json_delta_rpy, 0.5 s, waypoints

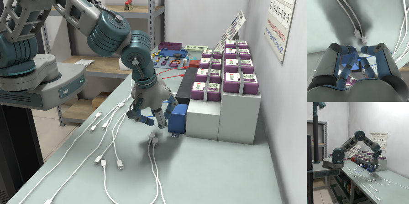R 554 -106 876, 9 41 -91, -56 77 30, 30, tips 0 -25 158, 24 0 157, 0 24 158, -24 0 157. Base. Camera 743 -795 1276, -26 86 -44, 96 28 -1

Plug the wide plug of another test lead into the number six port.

{"arm": {"position": {"x": -21.9, "y": 4.8, "z": -4.8}, "rotation": {"roll": -0.1, "pitch": -0.2, "yaw": 18.0}, "grip": 0.18, "thumb": {"thumb_x": 0.0, "thumb_y": 0.4, "thumb_z": -0.1}, "index": {"index_x": 0.5, "index_y": 0.0, "index_z": -0.3}, "middle": {"middle_x": 0.0, "middle_y": -0.3, "middle_z": 0.0}, "ring": {"ring_x": 0.3, "ring_y": 0.0, "ring_z": 0.0}}}
